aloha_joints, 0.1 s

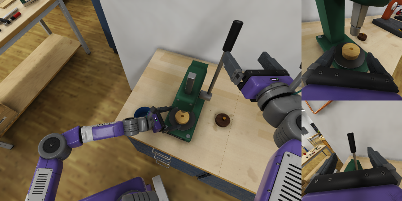R joints 11 -26 -42 95 48 42 107, 273 -589 511, 95 -25 -18, -27 -95 -15, 94. L joints -12 93 58 85 59 -12 35, 337 -428 104, 0 -93 -37, -100 0 0, 94. Torso joints 232. Camera 64 -272 855, 47 -10 -88, -34 -94 -8
[-0.201, 1.628, 1.018, 1.490, 1.026, -0.208, 0.611, 1.00, 0.199, -0.460, -0.736, 1.665, 0.844, 0.734, 1.861, 1.00, 0.232]

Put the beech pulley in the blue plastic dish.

[-0.330, 1.645, 0.934, 1.331, 1.118, -0.118, 0.597, 1.00, 0.198, -0.459, -0.738, 1.664, 0.845, 0.735, 1.860, 1.00, 0.232]
